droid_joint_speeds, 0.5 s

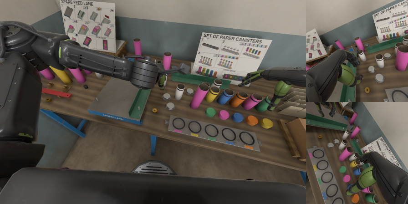R joints -26 82 49 126 93 -76 7, 364 -341 299, 0 -1 -100, 91 43 -1, 96, tips 15 -12 123, 21 106 124, 4 106 125, -13 107 122, -28 104 102. L joints 101 23 -101 122 46 -79 114, 453 -12 247, 17 -26 -95, -99 -5 -16, 32, tips 15 -23 124, 24 -71 125, 7 -71 125, -10 -40 66, -22 -39 59. Torso joints 473. Base. Head 3 55. Camera 93 15 611, 57 2 -82, 5 -100 1

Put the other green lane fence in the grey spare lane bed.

[0.01, 0.02, 0.01, 0.04, 0.00, -0.01, 0.05, 0.00, 0.000, 0.000, 0.000, 0.000, 0.000, 0.000, 0.000, 0.000, 0.000, 0.000, 0.000, 0.000, 0.000, 0.000, 0.000, 0.00, 0.04, 0.00, 0.04, -0.01, 0.00, 0.01, 0.66, 0.000, 0.000, 0.000, 0.000, 0.000, 0.000, 0.000, 0.000, 0.000, 0.000, 0.000, 0.000, 0.000, 0.000, 0.000, 0.000, 0.091, -0.222, -0.245, 0.00, 0.00]
